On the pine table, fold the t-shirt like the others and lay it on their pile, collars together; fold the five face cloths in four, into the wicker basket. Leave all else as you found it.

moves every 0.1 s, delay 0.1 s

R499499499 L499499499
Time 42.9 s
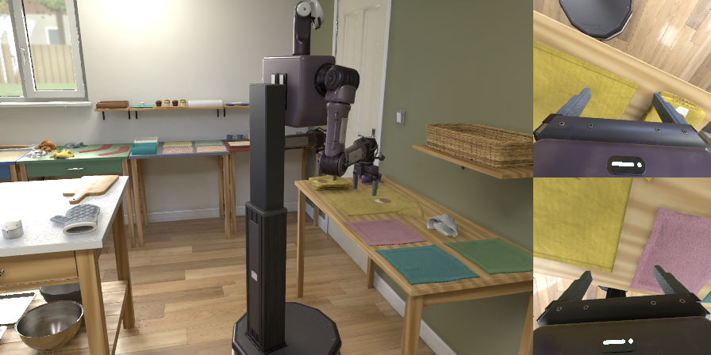C515 R615638683500600500552500415110e565586608 L582640751500600500448500585110e502586707

B502503497
B507511490
B515522480
B523532470
B529540462
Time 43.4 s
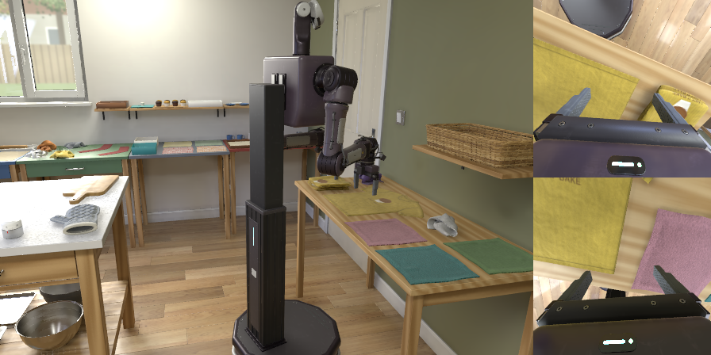C515 R616638686500600500548500412110e563586613 L586639754500600501452499588110e504586714

B533546456
B535549453
R500500499 B536550452
L499499498 B535548454
B532544457
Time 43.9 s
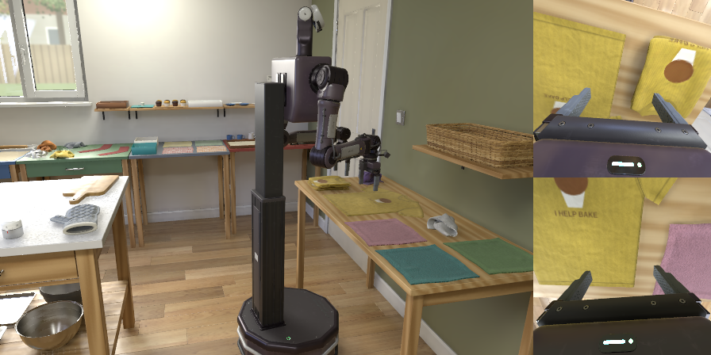C515 R625638703500600500532500405110e560586638 L607640776500600500468500595110e518586747

B528538463
B522531470
B515522480
B507511490
hold
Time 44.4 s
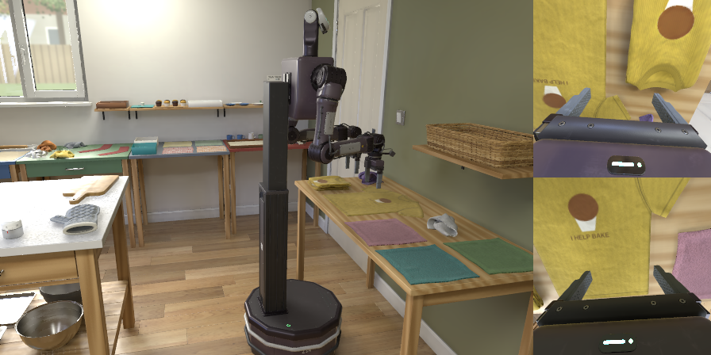C515 R632639713499600499521500402110e559586657 L623640788500600500479500598110e532586771

hold
hold
hold
hold
hold
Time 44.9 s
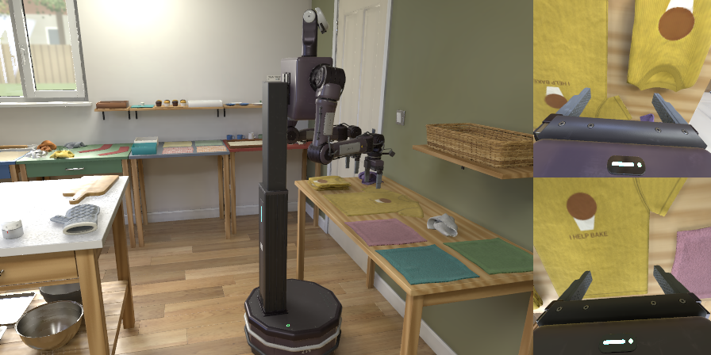C515 R632638712500600500521500402110e560586658 L622640786500600500479500598110e533586772

hold
hold
hold
hold
hold
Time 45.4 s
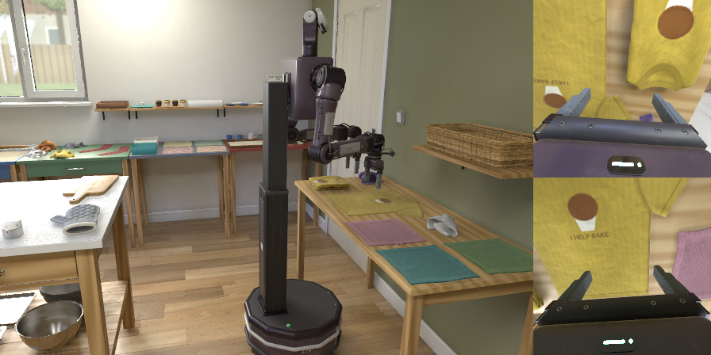C515 R632638712500600500521500402110e560586658 L622640787500600500479500598110e533586772

hold
Re501504501 Le502504500
hold
hold
hold
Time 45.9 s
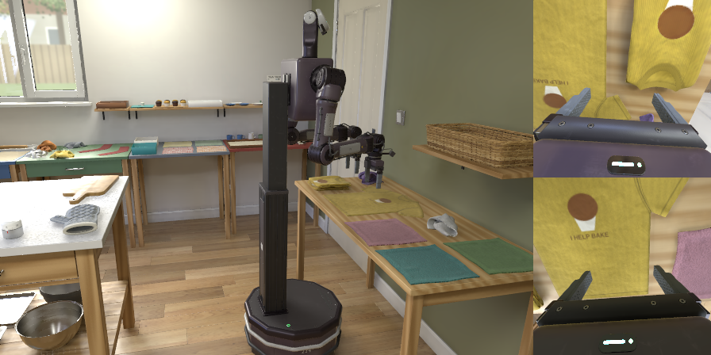C515 R632638712500600500521500402110e560587658 L622640787500600500479500598110e533587772

hold
R502500500500503500460 L501499499500497500460
R504499500500506500460 L504499498500494500460
R507499500500510500460 L508499496500490500460
R510500500500514500500 L510499495500486500500
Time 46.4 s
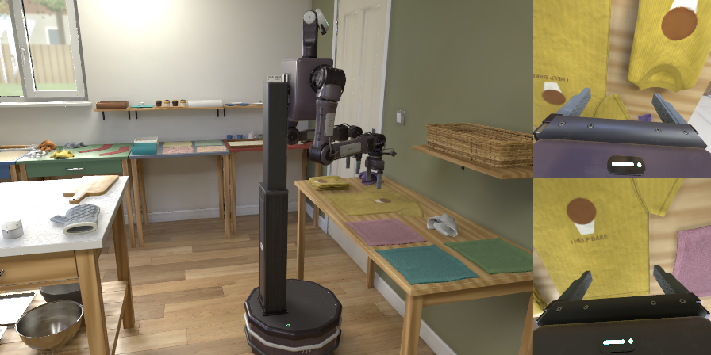C515 R633638713500600500515500401110e561587658 L624640786500600500472500596110e534587772

R512500500500517500500 L511499494500484500460
R513499500500518499460 L512498494500483500460
R512499500500517499460 L512498494500482500466
R512499500500517500470 L513498494500482499500
R512499500500518500500 L512499494500482499500
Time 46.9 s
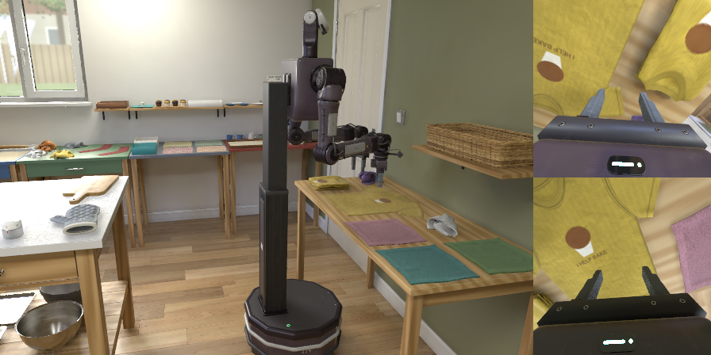C515 R640638713500600500483500401070e566588661 L631639783500600500443500582053e540588774

R513499500500518500500 L512499494500483500500
R513499499500517500500 L513498494500483500500
R513499500500517499500 L513498493500482500500
R512499500500518499500 L512498494500482500500
R513499500501518500500 L512498494500483500500
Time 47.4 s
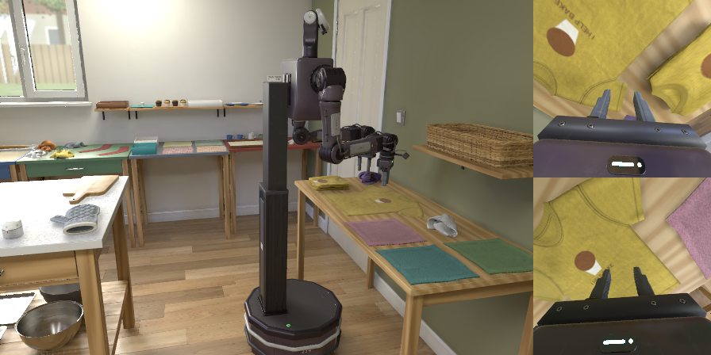C515 R648638713500600500451500413040e572587664 L638639780500600500419500558040e548587776

R513499500501517500500 L512499494500483500500
R512499500500517500500 L512499494500482499500
R513499500499518499500 L512498494500482499500
R513499500500518499500 L512498493500482500500
R513499500500517500500 L513498494500483500500
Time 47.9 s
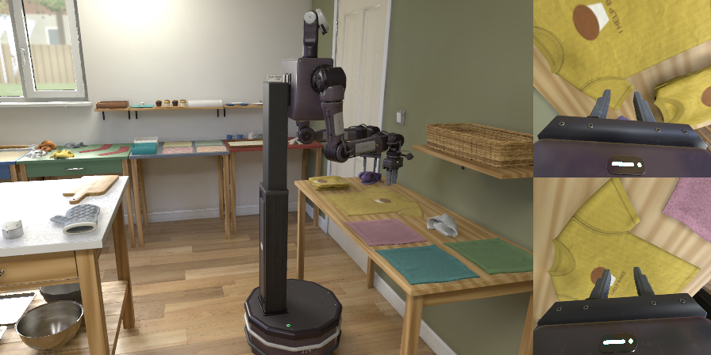C515 R656638713500600500424500434040e578587667 L645638777500600500404500528040e555587776

R512499500500517500500 L513498494500483500500
R513499500500518499500 L512498494500482500500
R513499500500518499500 L511499494501482500500
R511498500500516500500 L511499495501484500500
R510498500500515500500 L511498495500485499500
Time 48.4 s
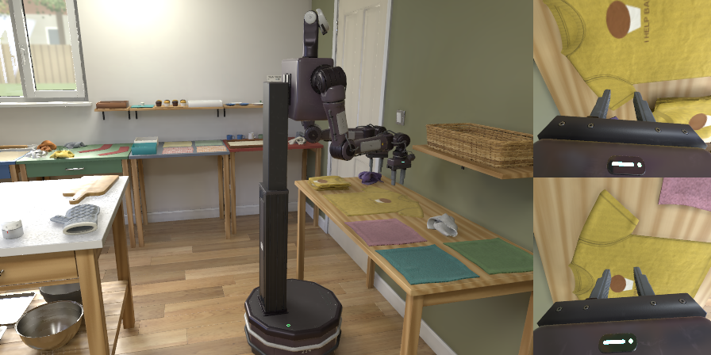C515 R663638713500600500407500463040e584585671 L653638774500600500400500494040e564585775

R508499500500512500500 L508498496500488499500
R505499500500508500500 L504498497500492500500
L501499499
hold
hold
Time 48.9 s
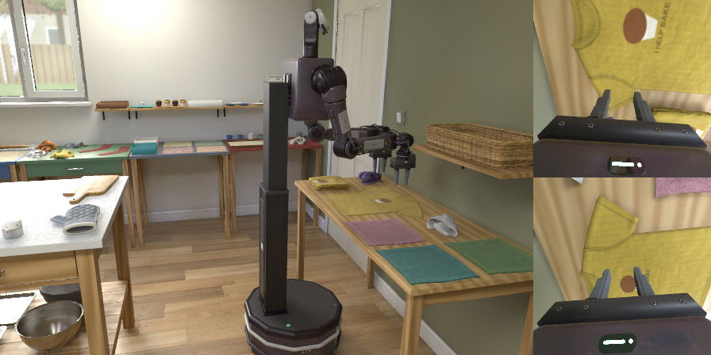C515 R667638713500600500402500478040e588584673 L656638772500600500402500478040e569583773

hold
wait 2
R499499499 L498499499
hold
L498499500
hold
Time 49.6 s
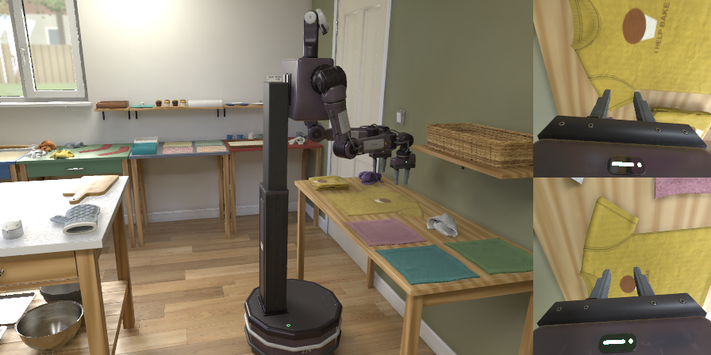C515 R667638713500600500402500478040e588584673 L656638772500600500402500479040e569583773

hold
R499501500 L499501500
R499507500e501508501 L499507500e503507499
R498515500e501517501 L499515500e503516499
R499521499e501521502 L499521500e502521498
R500525500e501520504 L500525500e502520496
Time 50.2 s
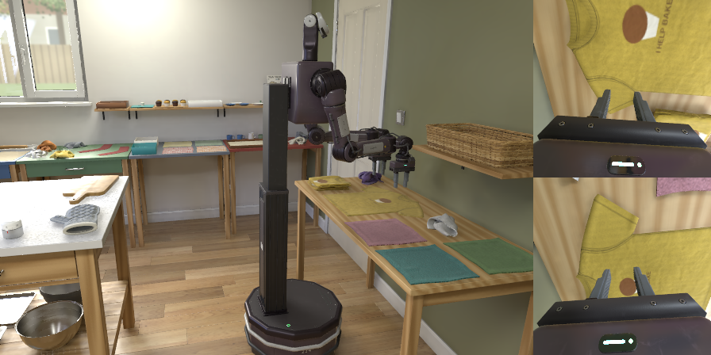C515 R666643713500600500402500478040e588588673 L656643772500600500402500479040e569587773

R499523500e501520503 L499523499e502520497
R499519500e501520502 L498519499e502520499
R499518499e502520502 L498518500e502520499
R499519499e502519502 L499519500e503519499
R499519500e502519502 L500519500e503519499
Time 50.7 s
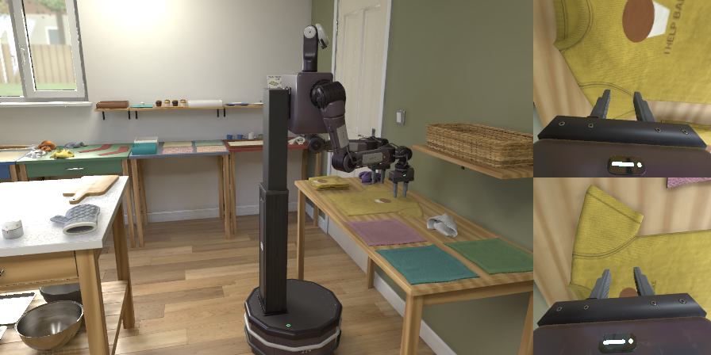C515 R666655713500600500402500478040e587599674 L656655772500600500402500479040e568598772

R499517500e502519501 L500516500e503519500
R499510500e503517500 L499510500e502517502
Le502508501
hold
hold
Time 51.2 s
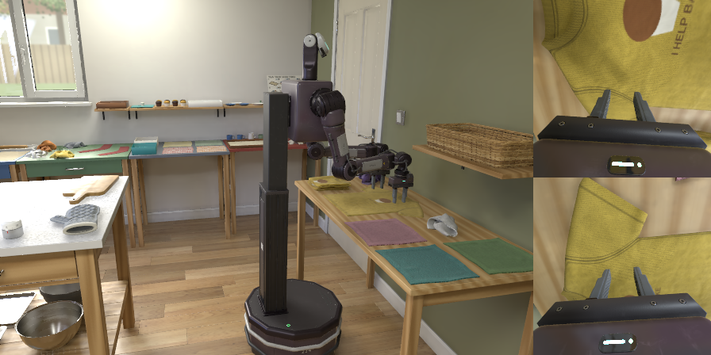C515 R667661713500600500402500478040e588608673 L656661772500600500402500479040e569607773

hold
hold
R506500500 L504500502
R514500499 L510500505
R522501498 L516501507
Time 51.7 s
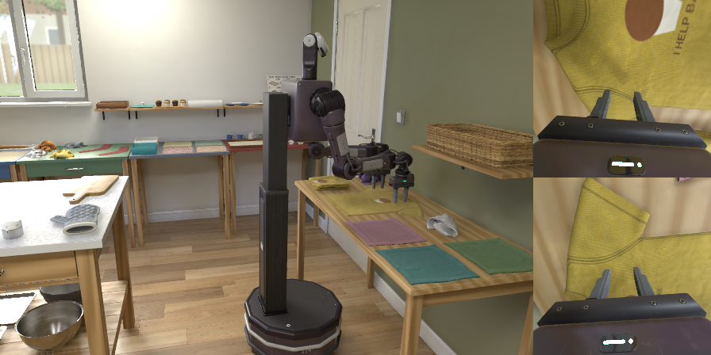C515 R668661713500600500402500478040e589608674 L657661773500600500402500479040e569607773

R527503498 L520503509
R527503498 L521504509
R525504498 L520504508
R522506499 L518506507500499499500
R519507499 L516508505
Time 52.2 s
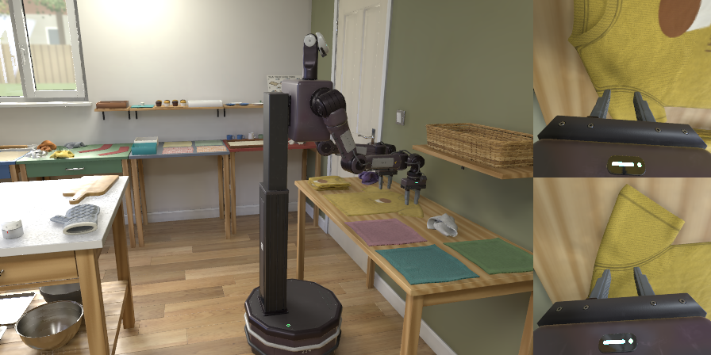C515 R683664712500600500402499478040e599602680 L669664778500600500402500478040e580602771

R514509499 L512509504500500500500
R509509499 L508509502
R504505499 L503505501
hold
hold
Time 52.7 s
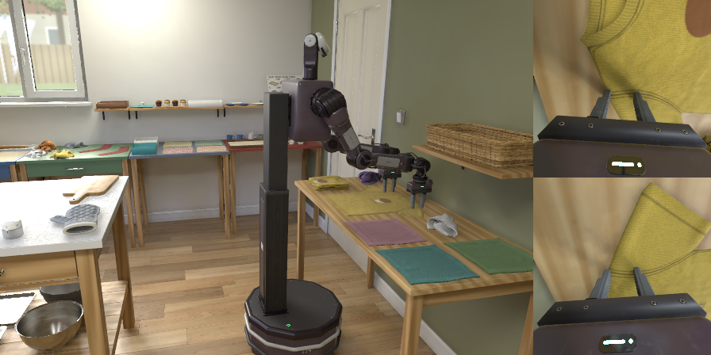C515 R689668712500600500402500478040e605598684 L674668779500600500402500478040e587597769

hold
hold
hold
R499501500 L499501500
R499502499 L499502500
R499502499 L499502500
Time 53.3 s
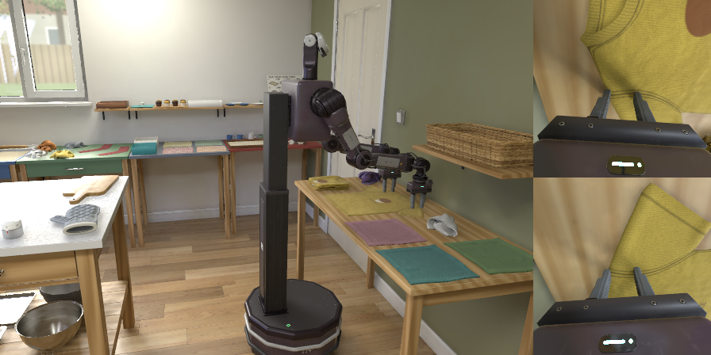C515 R689668712500600500402500478040e605598684 L674668779500600500402500478040e587597769

R499503500 L499503500
R499503500 L499504500
hold
hold
R499503500500501500490 L499503500500500500490
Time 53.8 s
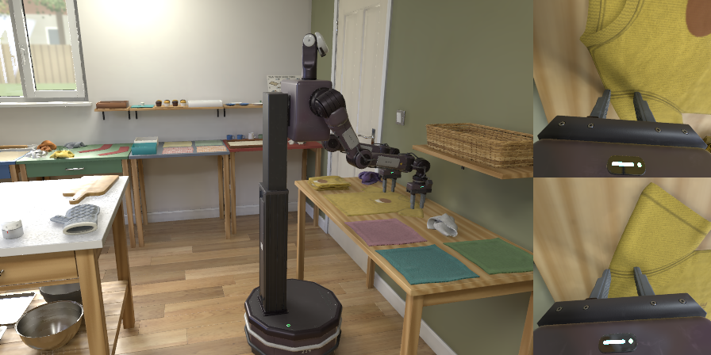C515 R689669712500600500402500478040e606597684 L674669779500600500402500478040e588596769

R499503500500501500490 L499503500500500500490
R499502500500500499490 L499503500500500499490
hold
R498503499500500500497 L498503500500500500490
L498503501500500500497
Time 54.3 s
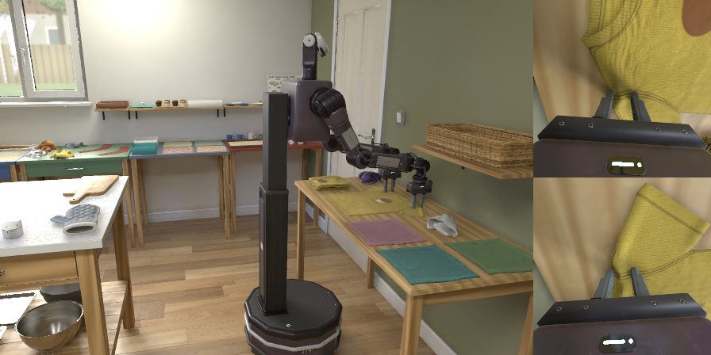C515 R689669712500600500402500479030e606597684 L674669779500600500402500478031e588597769

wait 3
L498503500
hold
hold
R498502499500500500490 L498503500500500500490
R499502499500500500490 L498503500500500500490
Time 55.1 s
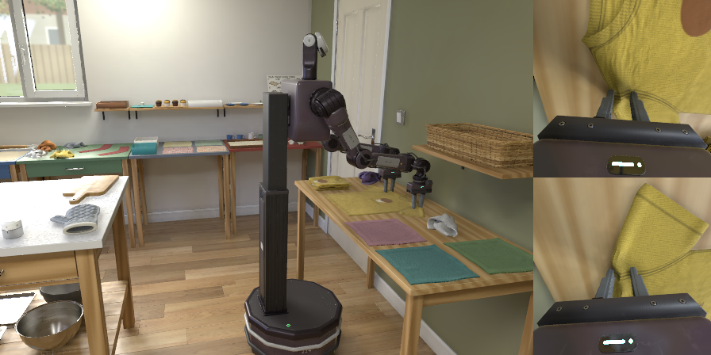C515 R689669712500600500402500479027e606597684 L674669779500600499402500478028e588597769

R499503499500500499490 L498503500501500500490
hold
R498502500500499500497 L498503500500500500497
hold
hold
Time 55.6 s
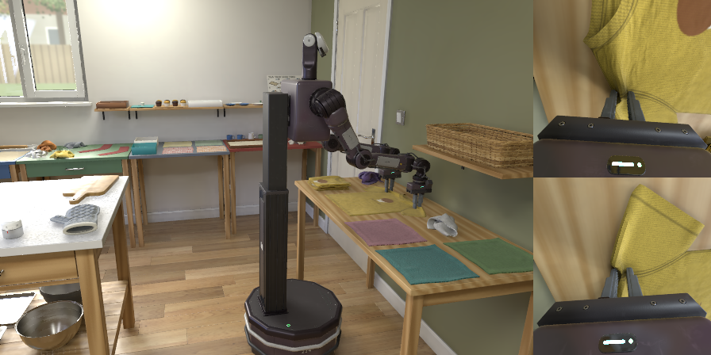C515 R689669712500600500402500478015e606597684 L674669779500600500402500478018e588597769

hold
hold
hold
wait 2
R498503499500500500493 L498503501500500500492
R498503499500500500493 L498503501500500500492
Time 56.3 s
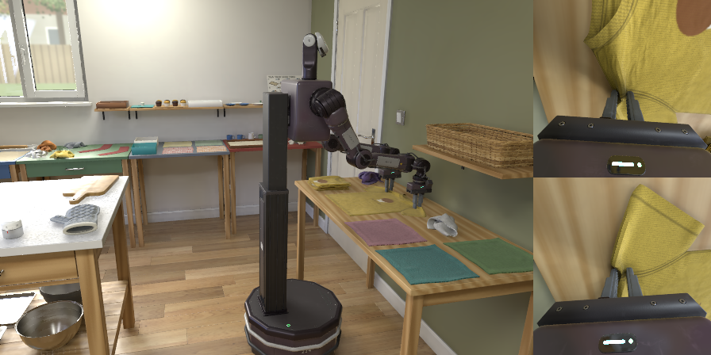C515 R689669712500600500402500478015e606597684 L674669779500600500402500478009e588597769

R498503500500500500493
R498503500500500500495 L498503500
hold
hold
hold
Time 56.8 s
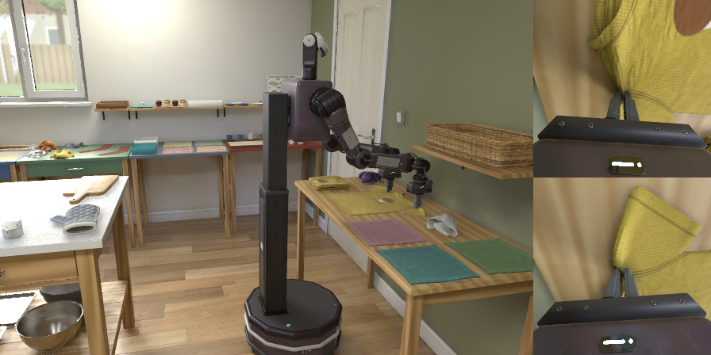C515 R689669712500600500402500478004e606597684 L674668779500600500402500478006e588597769

hold
hold
hold
R498503499500500500490
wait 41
R495495500500500499500 L496495501501500498500
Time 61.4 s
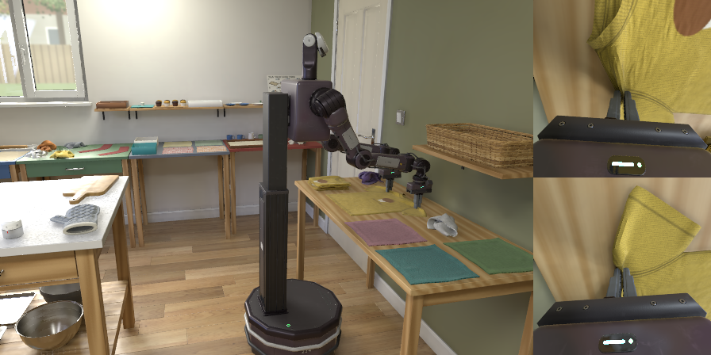C515 R689669712501600501402501478003e605597684 L674668779500600500402500478006e588597769

R493485500500500497500 L493485501501500496500
R490473501501500493500 L489473501502500493495
R486464501502500490500 L486464501503500490500
R483461502503500488500 L485461501503500488500
R485461503503500487500 L486462502503500487500
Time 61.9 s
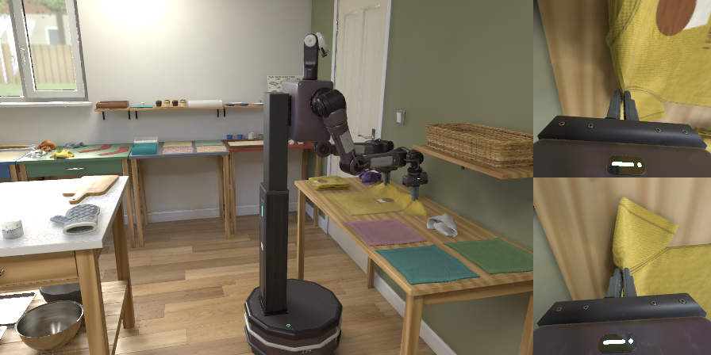C515 R685656713513599503403513479003e597604679 L670656780513599503403513478003e577603771

R486463503503500487500 L486463503503500487500
R487465503503500487500 L486464504503500487500
R488471503502500489500 L488470503502500489500
R490479502502500492500 L490479502502500492500
R494489501 L495489501
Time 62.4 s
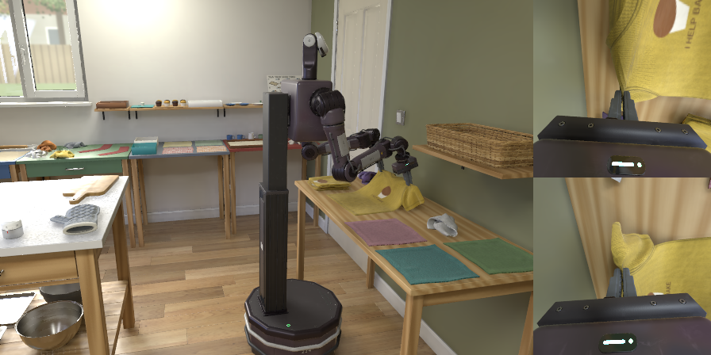C515 R677638715535593508409536480003e587609666 L662638781535593507409536480003e561609778

hold
hold
hold
R499499499500500499500
hold
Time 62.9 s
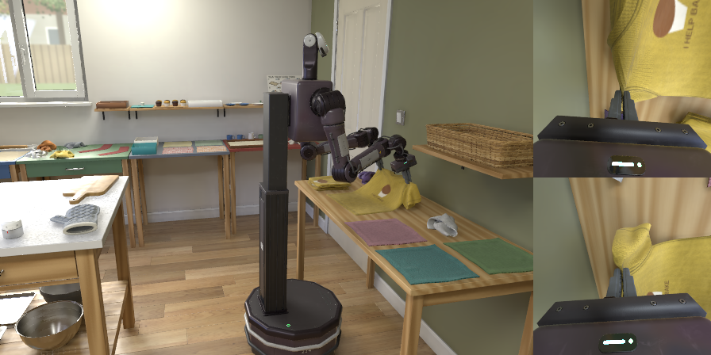C515 R677636715536593509409537480003e586609665 L662636782536593508409537480003e560609780

hold
hold
hold
R499499500
hold
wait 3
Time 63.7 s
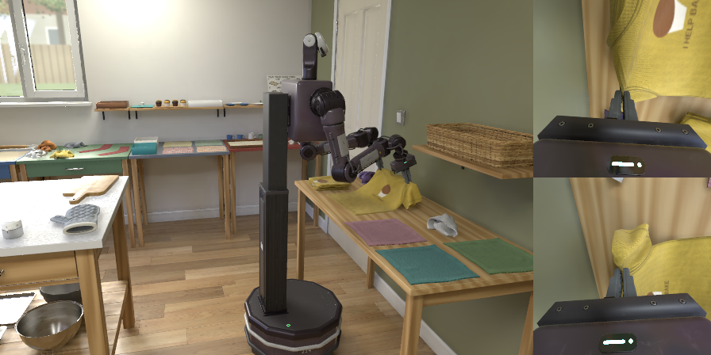C515 R677636715537593509409538480003e586609664 L662636782536593508409537480003e559609780

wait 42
R499493500500500498500 L499493501500500498500
R500485501501500496500 L499485502501500495500
R501475502501500493500 L500476503502499493500
R501468504502500491500 L501468504502499491500
R503463504502500490500 L503463504502500490500
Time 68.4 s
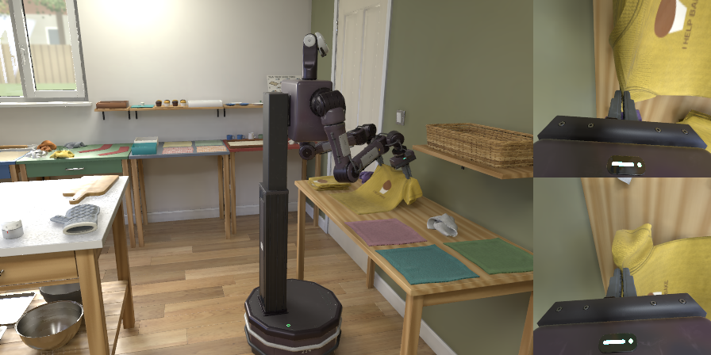C515 R677629715543590509413544481003e588608661 L662629783543590510413545480003e558609783

R504462504503500489500 L504462504503500490500
R505462504503500489500 L505462504503500489500
R505462504502500489500 L505461504502500489500
R505462503502500490500 L505462503502500490500
R506463502502500491500 L507464502503500491500
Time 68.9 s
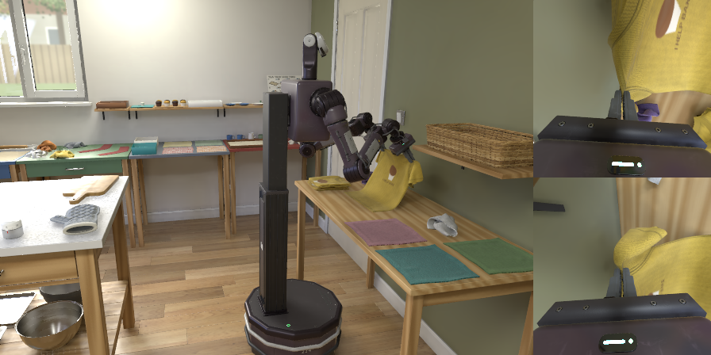C515 R680608718560579513423562483003e596605653 L665608785560579513423561482003e559608791

R509464502502500492500 L510464502502500491500
R512465502502500492500 L512464503502500492500
R515465503502500493500 L514465503502500493500
R518465504502500493500 L517466504502500493500
R520466504502500493500 L520466504501500493500
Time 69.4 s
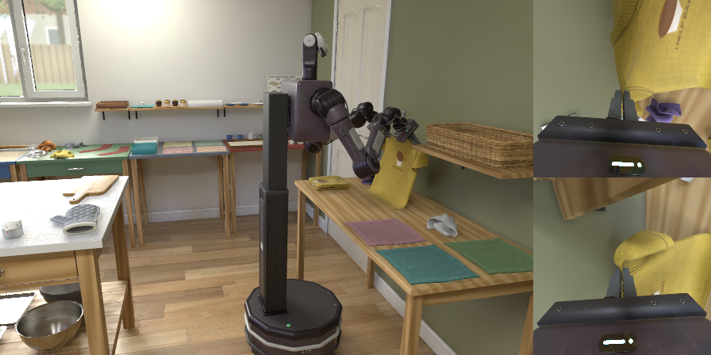C515 R687589719571569516433573485003e606599652 L672589787571569516433573485003e567603797

R521467504501500492500 L521466504501500493500
R521468504501500492500 L521468505502500493500
R520472504501500493500 L521472505502500493500
R516478504501500495500 L516478504501500494500
R510485503501500497500 L510485502501500496500
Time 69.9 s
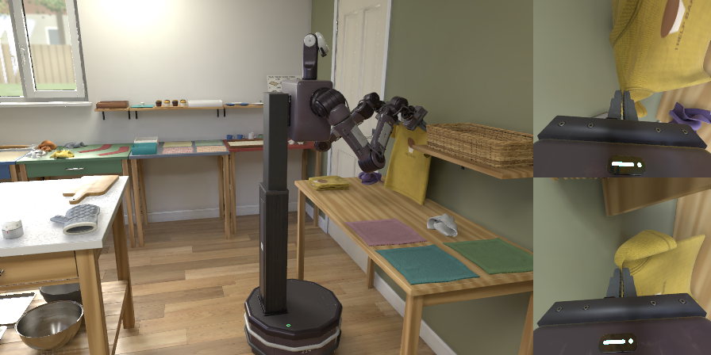C515 R699573722579559517442581487003e613595660 L684573789578559518442580487003e579599792

R504492501501501498500 L504492501
hold
R498499499500500499500
hold
hold
